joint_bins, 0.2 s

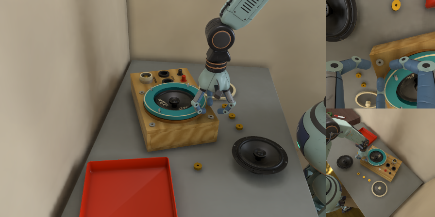R joints -15 22 121 -2 34 30, 399 106 118, 0 0 -100, 97 -25 0, 41, tips 0 -30 133, 24 14 133, -24 14 133. Torso joints 318. Base. Camera 318 918 688, 23 -78 -58, -96 -28 1

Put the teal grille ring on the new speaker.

131 123 116 129 145 116 85 128 128 128 128 128 128 128 128 128 128 128 128 128
